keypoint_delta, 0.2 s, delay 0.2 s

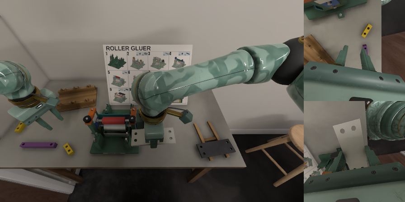R 4 393 191, 1 100 0, 5 0 -100, 55. L -362 404 250, 0 100 0, -45 0 -89, 35. Base. Head 0 49. Camera 534, 0 75 66, 100 0 0

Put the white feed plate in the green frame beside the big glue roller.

R393470505502500489496499509 L500500500500500500500500500 B500500500
